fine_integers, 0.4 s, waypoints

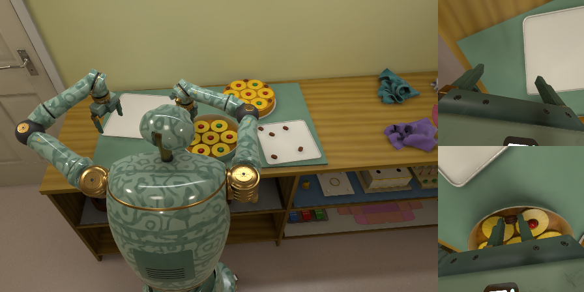R 570 -12 60, -1 -2 -100, 91 -42 0, 28. L 486 307 167, 0 1 -100, 89 -46 0, 110. Base. Camera -464 -190 1078, 67 3 -75, 2 -100 -2
56989,-1242,6040,26414,16833,-267,2830,48644,30663,16731,-26812,-16239,-30,11000,0,0,0

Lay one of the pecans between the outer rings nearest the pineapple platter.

57082,-1177,5748,26400,16855,-213,2696,48585,30671,16698,-26844,-16256,-90,11000,9,-4,6
